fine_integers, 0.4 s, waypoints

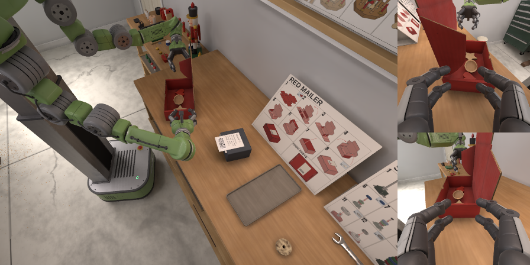R 550 -143 129, 1 93 -35, 100 -1 0, 46, tips 18 -31 147, 18 31 147, -18 31 147, -18 -31 147. L 546 195 128, 6 -88 -47, -100 -6 -1, 51, tips 18 33 146, 18 -33 146, -18 -33 146, -18 33 147. Base. Camera 601 -758 870, 1 57 -82, 100 -8 -4
54951,-14305,12872,-14790,-14646,-10186,4607,1843,-3060,14688,1842,3147,14666,-1842,3072,14673,-1842,-3066,14683,54555,19493,12826,16103,-15226,9807,5077,1833,3343,14643,1842,-3333,14644,-1842,-3305,14639,-1842,3335,14658,0,0,0

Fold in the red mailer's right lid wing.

62689,-16489,13919,-14609,-12121,-12622,4569,1862,-3071,14708,1842,3108,14660,-1842,3088,14687,-1842,-3074,14698,52252,18613,11309,18041,-17745,6998,5077,1832,3394,14623,1842,-3408,14625,-1842,-3297,14644,-1842,3364,14658,10,-21,-1
